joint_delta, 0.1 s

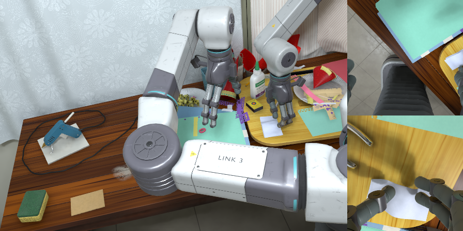R joints -46 135 35 119 -84 53 93, 431 -211 63, 0 0 -100, -84 54 0, 25, tips 0 -22 145, 12 20 147, -12 20 146. L joints 101 24 -77 96 -90 103 -18, 490 11 257, 0 0 -100, 0 -100 0, 126, tips 0 75 145, 12 -74 147, -12 -74 147. Torso joints 177. Camera 24 723 917, 53 -58 -62, -80 -58 -14

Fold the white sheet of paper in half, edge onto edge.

R492505498495497492513501t500500500i500500499m500500500
